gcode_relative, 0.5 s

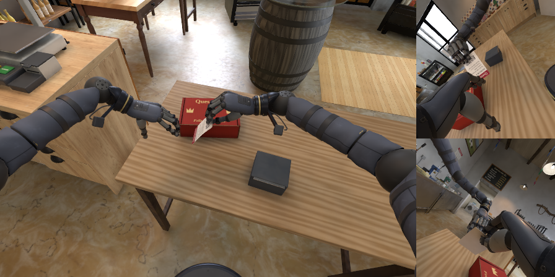R 565 -9 1008, 2 71 -71, 2 71 71, 0, tips 15 41 124, 21 54 125, 4 52 126, -12 50 121, -27 50 109. L 561 161 946, -1 -21 -98, 3 98 -21, 96, tips 15 10 124, 21 -104 125, 4 -104 125, -12 -105 122, -27 -102 104. Base. Head 0 52. Camera 126 1 1480, 61 0 -79, 0 -100 0

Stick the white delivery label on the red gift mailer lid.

M100 (base) 2.2 0.0 0.0
